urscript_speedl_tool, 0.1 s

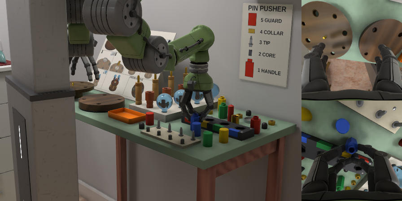R 153 405 1346, 0 100 0, -93 0 37, 21, tips 18 -18 145, 18 19 145, -18 5 141, -18 -5 141. L -283 338 1710, 0 100 0, 77 0 -64, 126, tips 18 74 147, 18 -74 147, -18 -74 147, -18 74 147. Base. Camera 448, 0 25 97, 100 0 0

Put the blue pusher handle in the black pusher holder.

speedl(in_tool([0.000, -0.001, -0.050, 0.09, 0.01, -0.09]), a=5) # right
rq_move(242) # right
set_thumb([0.000, 0.000, 0.000]) # right
set_index([0.000, 0.000, 0.000]) # right
set_middle([0.000, 0.000, 0.000]) # right
set_ring([0.000, 0.000, 0.000]) # right
speedl(in_tool([0.000, 0.000, 0.000, 0.00, 0.00, 0.00]), a=5) # left
rq_move(0) # left
set_thumb([0.000, 0.000, 0.000]) # left
set_index([0.000, 0.000, 0.000]) # left
set_middle([0.000, 0.000, 0.000]) # left
set_ring([0.000, 0.000, 0.000]) # left
set_base([0.000, 0.000, 0.00])
